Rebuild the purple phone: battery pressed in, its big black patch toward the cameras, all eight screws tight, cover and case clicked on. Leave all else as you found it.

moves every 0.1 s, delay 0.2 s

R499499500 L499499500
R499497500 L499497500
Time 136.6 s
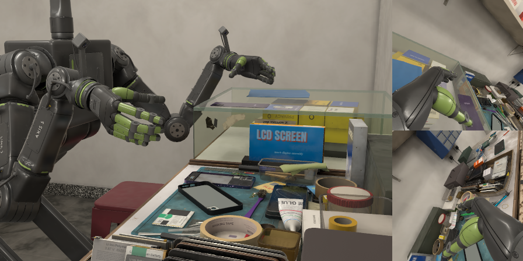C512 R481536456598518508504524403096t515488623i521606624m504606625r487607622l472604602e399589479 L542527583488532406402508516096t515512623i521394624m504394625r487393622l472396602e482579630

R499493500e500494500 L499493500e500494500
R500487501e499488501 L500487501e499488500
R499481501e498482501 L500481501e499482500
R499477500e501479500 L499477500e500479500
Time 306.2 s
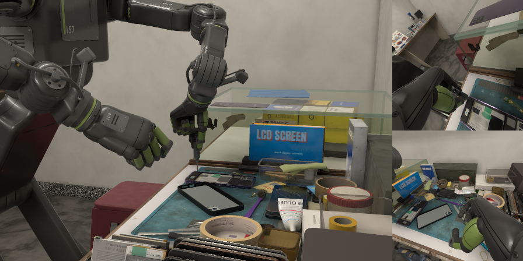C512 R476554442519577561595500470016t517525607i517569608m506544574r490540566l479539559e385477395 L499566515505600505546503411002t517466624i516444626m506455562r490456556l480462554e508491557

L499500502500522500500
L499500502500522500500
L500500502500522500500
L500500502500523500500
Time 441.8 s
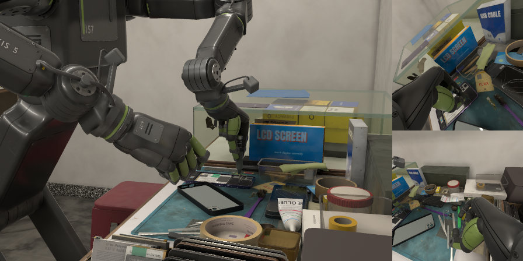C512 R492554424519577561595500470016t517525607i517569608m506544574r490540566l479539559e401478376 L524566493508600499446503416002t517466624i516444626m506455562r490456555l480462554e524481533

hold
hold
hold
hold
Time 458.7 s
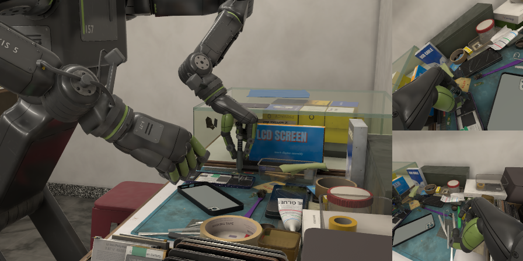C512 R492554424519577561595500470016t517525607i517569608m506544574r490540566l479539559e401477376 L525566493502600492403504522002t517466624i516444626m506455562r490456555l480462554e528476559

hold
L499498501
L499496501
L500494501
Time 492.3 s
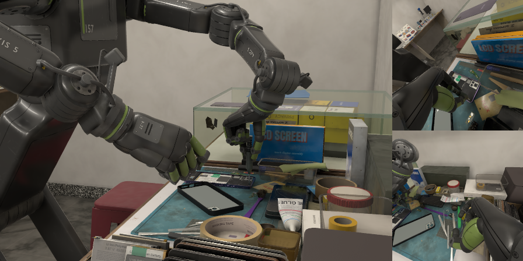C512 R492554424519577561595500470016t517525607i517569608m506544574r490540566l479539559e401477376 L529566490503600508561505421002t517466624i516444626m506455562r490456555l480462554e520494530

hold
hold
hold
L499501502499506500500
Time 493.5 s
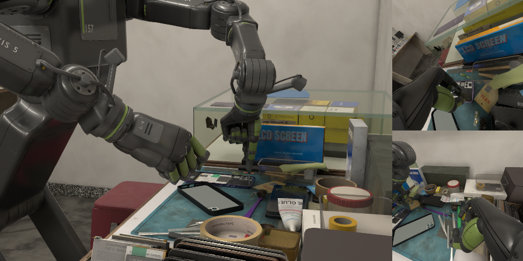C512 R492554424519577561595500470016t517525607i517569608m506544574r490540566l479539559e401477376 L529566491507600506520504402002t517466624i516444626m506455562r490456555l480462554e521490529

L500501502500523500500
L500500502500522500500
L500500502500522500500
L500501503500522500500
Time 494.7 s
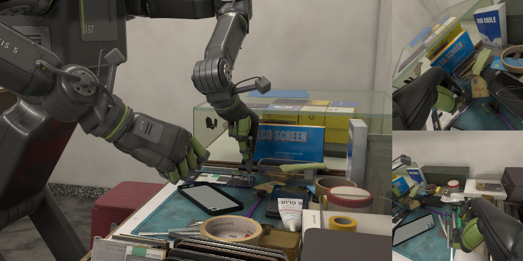C512 R492554424519577561595500470016t517525607i517569608m506544574r490540566l479539559e401477376 L530566491509600500447505416002t517466624i516444626m506455562r490456555l480462554e524481533

hold
hold
hold
hold
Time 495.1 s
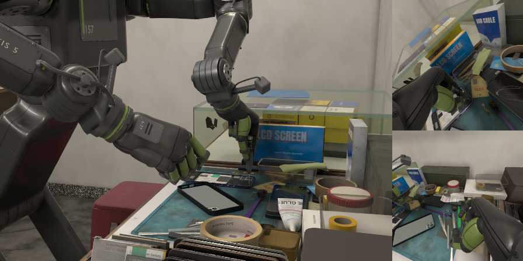C512 R492554424519577561595500470016t517525607i517569608m506544574r490540566l479539559e401477376 L529566491509600500446505416002t517466624i516444626m506455562r490456555l480462554e524481533

hold
hold
L499500501500506500500
L500500502500513500500
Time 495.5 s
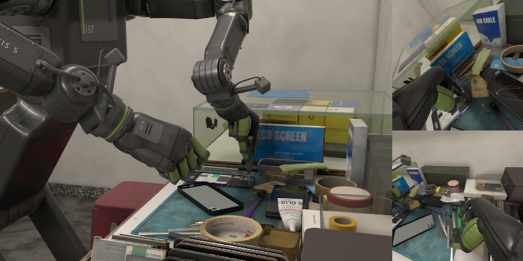C512 R492554424519577561595500470016t517525607i517569608m506544574r490540566l479539559e401477376 L529566491509600500446505416002t517466624i516444626m506455562r490456555l480462554e524481533

L500501502500518500500e503497508
L500500502500521500500e504503513
L500500502500522500500e504505516
L500501502500522500500e505508520
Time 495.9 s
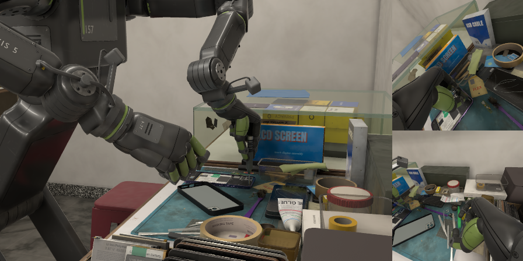C512 R492554424519577561595500470016t517525607i517569608m506544574r490540566l479539559e400478376 L530566491509600498427505431002t517466624i516444626m506455562r490456555l480462554e525480536

L500501502500522500500e504511523
L500500502500522500500
L500500501499522500500e503497517
L500500501499522500500
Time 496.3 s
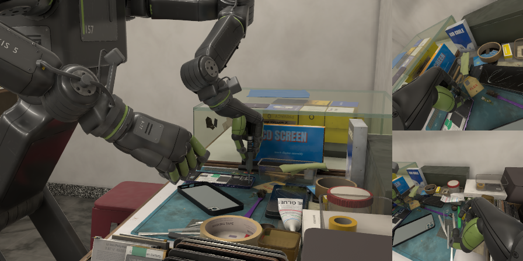C512 R492554424519577561595500470016t517525607i517569608m506544574r490540566l479539559e401478376 L530566492507600496411505455002t517466624i516444626m506455562r490456555l480462554e526482543

L500500501500522500500
L501500501500523500500
L501500501500523500500
L500500501500522500500
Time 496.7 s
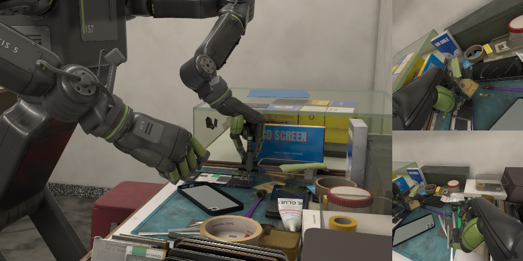C512 R492554424519577561595500470016t517525607i517569608m506544574r490540566l479539559e401477376 L530566491505600493401504486002t517466624i516444626m506455562r490456555l480462554e527479550

L500500501500519500500
L500500501500516500500
L500500501500509500500
hold
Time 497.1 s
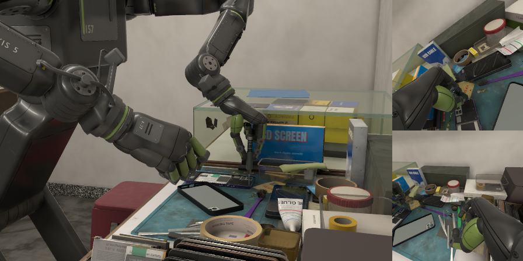C512 R492554424519577561595500470016t517525607i517569608m506544574r490540566l479539559e401477376 L530566491503600492401504516002t517466624i516444626m506455562r490456555l480462554e528475556

hold
hold
hold
hold
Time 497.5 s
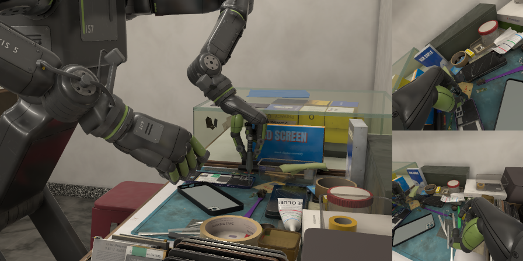C512 R492554424519577561595500470016t517525607i517569608m506544574r490540566l479539559e401477376 L530566491502600492402504522002t517466624i516444626m506455562r490456555l480462554e528474558

hold
hold
hold
hold
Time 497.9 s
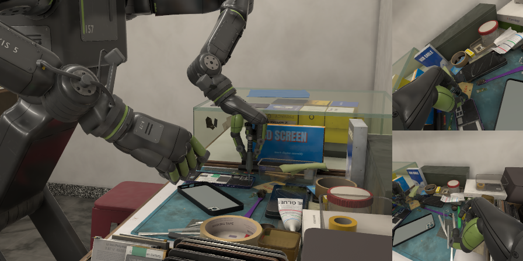C512 R492554424519577561595500470016t517525607i517569608m506544574r490540566l479539559e401477376 L530566491502600492402504522002t517466624i516444626m506455562r490456555l480462554e528474558

hold
L499498501
L500496501
L500494501499500500500
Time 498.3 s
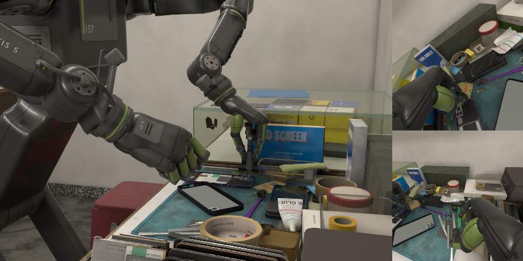C512 R492554424519577561595500470016t517525607i517569608m506544574r490540566l479539559e401477376 L530566491502600492402504521002t517466624i516444626m506455562r490456555l480462554e528474558

L500492501499499500500
L500494501500492500500
L500497501500484500500
L499499501500475500500
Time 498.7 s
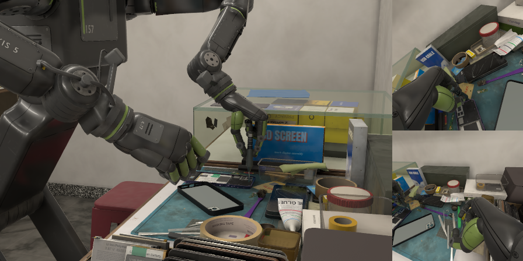C512 R492554424519577561595500470016t517525607i517569608m506544574r490540566l479539559e401477376 L531564491502600491402504519002t517466624i516444626m506455562r490456555l480462554e528473558

L498499501500466500500
L498499501500457500500
L498498501500449500500
L497498501500446500500
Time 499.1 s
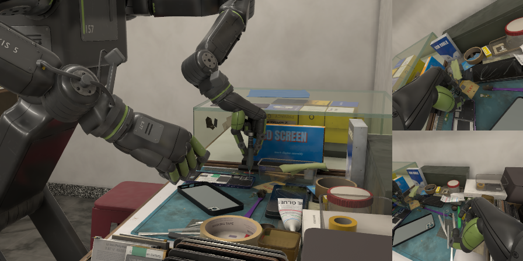C512 R492554424519577561595500470016t517525607i517569608m506544574r490540566l479539559e401477376 L530564491505600493403504477002t517466624i516444626m506455562r490456555l480462554e528477551

L497499500501446500500
L498499500501446500500e491508470
L498499500500446500500e492497471
L499498499500446499500e493497478
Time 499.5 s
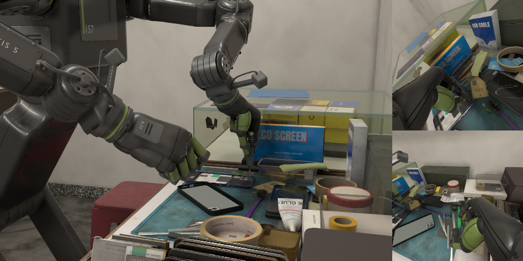C512 R492554424519577561595500470016t517525607i517569608m506544574r490540566l479539559e401477376 L530564491508600501458504410002t517466624i516444626m506455562r490456555l480462554e524488536

L499499499500445500500e493504485
L499499500500446500500
L499500500499446500500
L500501500499446500500
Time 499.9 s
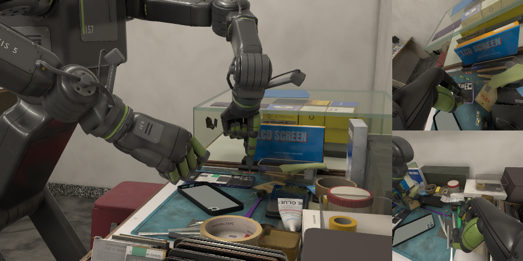C512 R492554424519577561595500470016t517525607i517569608m506544574r490540566l479539559e401477376 L529563490506600507536505407002t517466624i516444626m506455562r490456555l480462554e521489529

L501500500500446500500
L500500500500445500500
L500500501500446499500
L501500501500453499500
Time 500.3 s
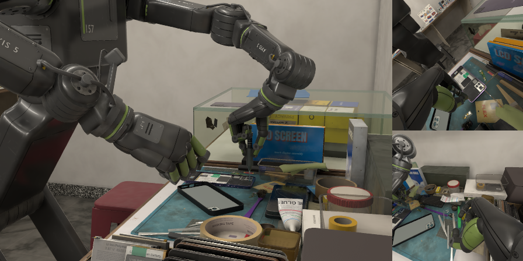C512 R492554424519577561595500470016t517525607i517569608m506544574r490540566l479539559e401477376 L529564490499600509588505453002t517466624i516444626m506455562r490456555l480462554e522494533

L500500501499462500500
L500499501499471500500
L500499501499480500500
L499499501500490500500
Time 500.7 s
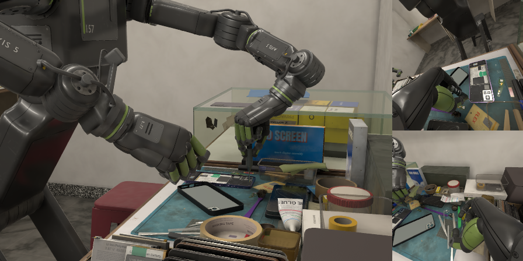C512 R492554424519577561595500470016t517525607i517569608m506544574r490540566l479539559e401477376 L530564489494600507598505521002t517466624i516444626m506455562r490456555l480462554e525497551

L499499501500496500500
L499499501
hold
hold
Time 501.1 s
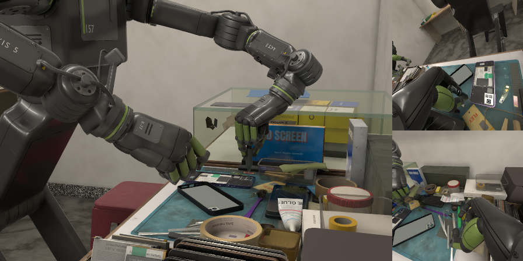C512 R492554424519577561595500470016t517525607i517569608m506544574r490540566l479539559e401477376 L529564489493600506595505531002t517466624i516444626m506455562r490456555l480462554e525497553

hold
L499501502
L499503501
L500503501
L500502501
L499501501
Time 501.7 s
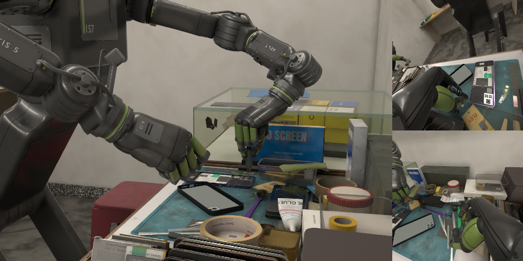C512 R492554424519577561595500470016t517525607i517569608m506544574r490540566l479539559e401477376 L529565489493600506595505531002t517466624i516444626m506455562r490456555l480462554e525498553

L499501501
hold
L499501501
hold
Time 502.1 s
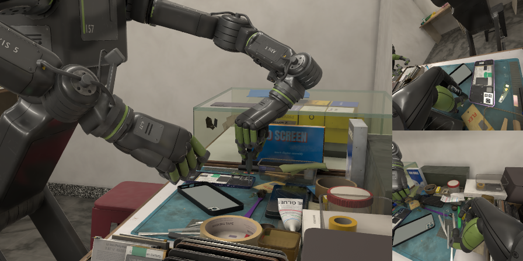C512 R492554424519577561595500470016t517525607i517569608m506544574r490540566l479539559e401477376 L530566489493600506595505531002t517466624i516444626m506455562r490456555l480462554e525498553

hold
hold
L499501502500507500500
L499501502500514500500
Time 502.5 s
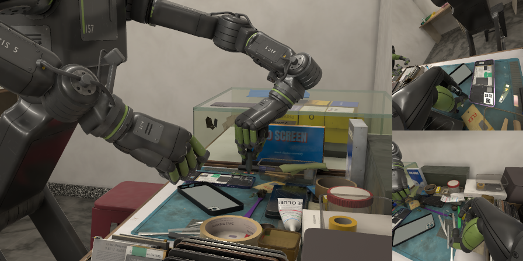C512 R492554424519577561595500470016t517525607i517569608m506544574r490540566l479539559e401477376 L529566489493600506595505531002t517466624i516444626m506455562r490456555l480462554e525498553

L499501501500518500500
L499501502500521499500
L499501502500522499500
L499501502500523500500
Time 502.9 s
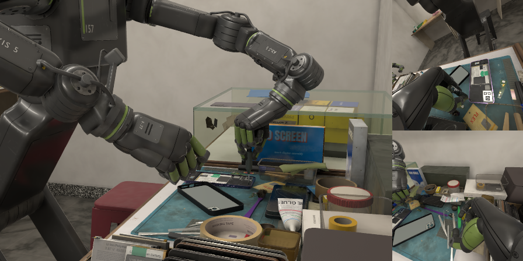C512 R492554424519577561595500470016t517525607i517569608m506544574r490540566l479539559e401477376 L529566489495600507599505511002t517466624i516444626m506455562r490456555l480462554e524498546

L498501502500523500500
L498501502500523500500
L499501503500522500500
L499500503500522500500
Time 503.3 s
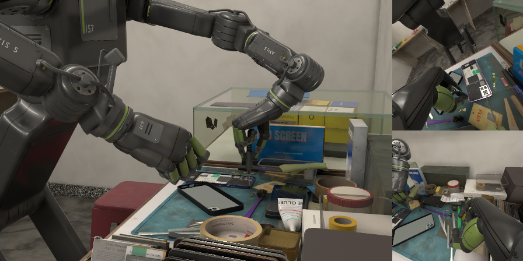C512 R492554424519577561595500470016t517525607i517569608m506544574r490540566l479539559e401477376 L529566489497600508598504482002t517466624i516444626m506455562r490456555l480462554e523497540

L499501502500523500500
L499501502501523500500
L499500502501522500500
L499500502500522500500
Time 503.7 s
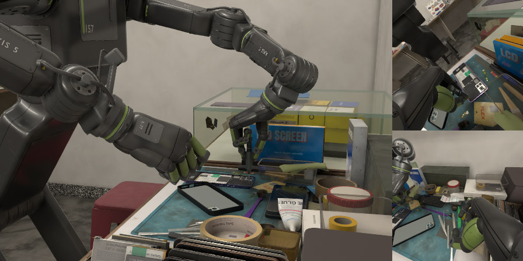C512 R492554424519577561595500470016t517525607i517569608m506544574r490540566l479539559e401477376 L529566490500600508587504451002t517466624i516444626m506455562r490456555l480462554e521496534

L499501502500520500500
L499501502500517500500
L500500502500510500500
hold
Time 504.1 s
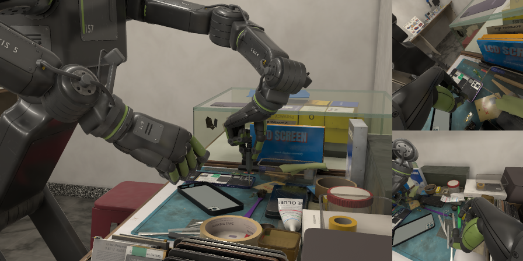C512 R492554424519577561595500470016t517525607i517569608m506544574r490540566l479539559e401477376 L529566490503600509565505425002t517466624i516444626m506455562r490456555l480462554e520494530

hold
hold
hold
hold
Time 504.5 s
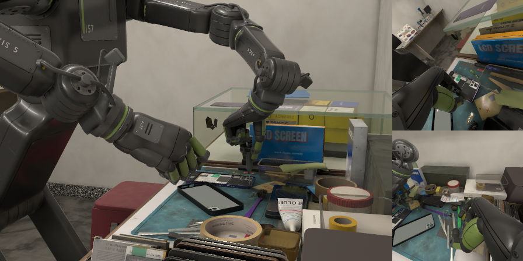C512 R492554424519577561595500470016t517525607i517569608m506544574r490540566l479539559e401477376 L529566490503600508561505421002t517466624i516444626m506455562r490456555l480462554e520494530

hold
hold
hold
hold
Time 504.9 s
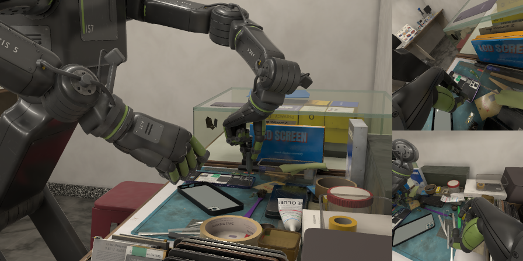C512 R492554424519577561595500470016t517525607i517569608m506544574r490540566l479539559e401477376 L529566490503600508561505421002t517466624i516444626m506455562r490456555l480462554e520494530

hold
L499501501500507500500
L499501502500514500500
L499500502500518500500
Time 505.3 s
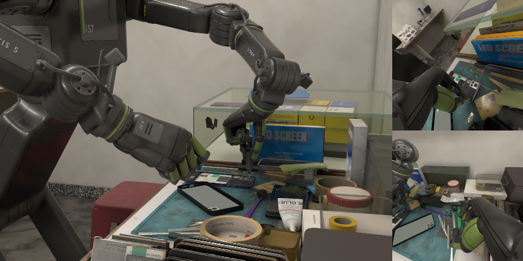C512 R492554424519577561595500470016t517525607i517569608m506544574r490540566l479539559e401477376 L529566490503600508561505421002t517466624i516444626m506455562r490456555l480462554e520494530

L499500502499520500500
L499500502499522500500
L499500502500523500500
L499500502500523500500
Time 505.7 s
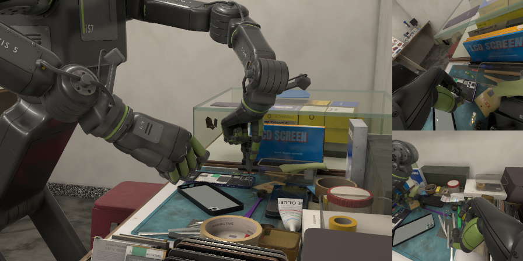C512 R492554424519577561595500470016t517525607i517569608m506544574r490540566l479539559e401477376 L529566490505600507540504409002t517466624i516444626m506455562r490456555l480462554e521492529

L500500502500522500500
L500500502500522500500
L499500502500522500500
L500500502500522500500
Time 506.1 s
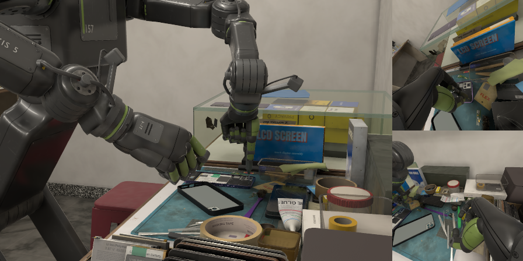C512 R492554424519577561595500470016t517525607i517569608m506544574r490540566l479539559e401477376 L529566491507600505504504400002t517466624i516444626m506455562r490456555l480462554e522488530

L500500502500522500500
L500500502500522500500
L500499502500522500500
L499500502500520500500
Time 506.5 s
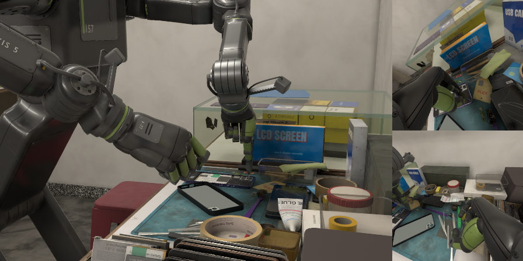C512 R492554424519577561595500470016t517525607i517569608m506544574r490540566l479539559e401477376 L529566491508600502475504403002t517466624i516444626m506455562r490456555l480462554e522486531

L499500502500516500500
L500499502500509500500
hold
hold
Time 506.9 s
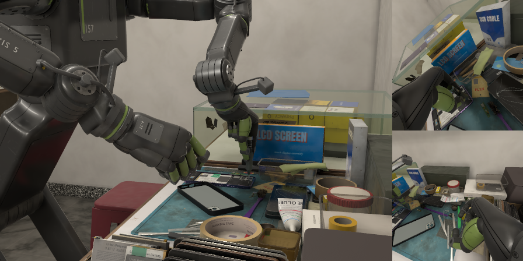C512 R492554424519577561595500470016t517525607i517569608m506544574r490540566l479539559e401477376 L529566491509600500449504414002t517466624i516444626m506455562r490456555l480462554e523482533

hold
L499500501
hold
hold
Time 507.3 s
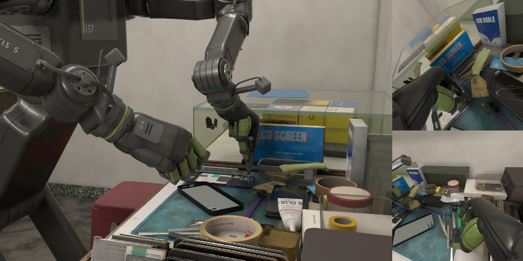C512 R492554424519577561595500470016t517525607i517569608m506544574r490540566l479539559e401477376 L529566491508600500446504416002t517466624i516444626m506455562r490456555l480462554e524482533

L499498501
L499496501
L500494501
L500493501
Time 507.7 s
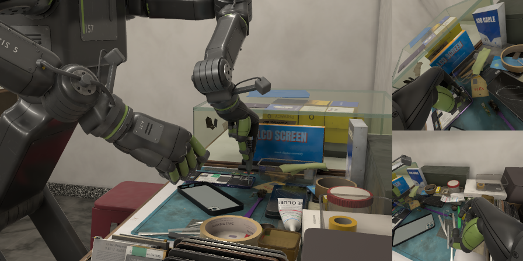C512 R492554424519577561595500470016t517525607i517569608m506544574r490540566l479539559e401477376 L529566491508600500446504416002t517466624i516444626m506455562r490456555l480462554e524482533

L500493501500495499500
L500496501500488500500
L500498500500479500500
L500499500500470500500
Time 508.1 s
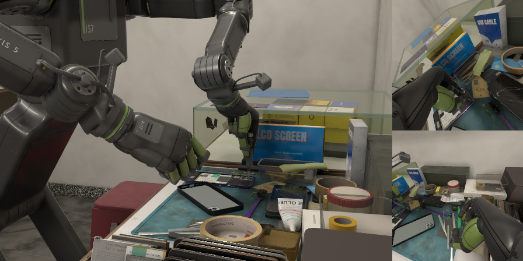C512 R492554424519577561595500470016t517525607i517569608m506544574r490540566l479539559e401477376 L530564491509600500449505414002t517466624i516444626m506455562r490456555l480462554e524481533

L499498500499460500500
L499498500499452500500
L499499500500448500500
L499499499500446500500
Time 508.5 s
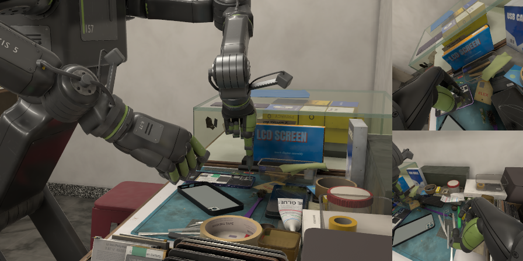C512 R492554424519577561595500470016t517525607i517569608m506544574r490540566l479539559e401477376 L530564491508600503490504401002t517466624i516444626m506455562r490456555l480462554e522485531

L499499499500445500500
L500499500500446500500
L501500501500446499500
L501501501500446499500
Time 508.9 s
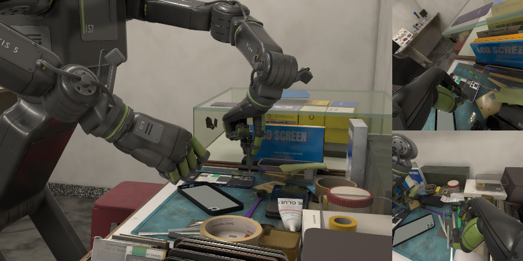C512 R492554424519577561595500470016t517525607i517569608m506544574r490540566l479539559e401477376 L529563490503600508565505424002t517466624i516444626m506455562r490456555l480462554e521492531

L501501501500451500500
L500500501499457500500
L500500501499467499500
L500500501500476500500
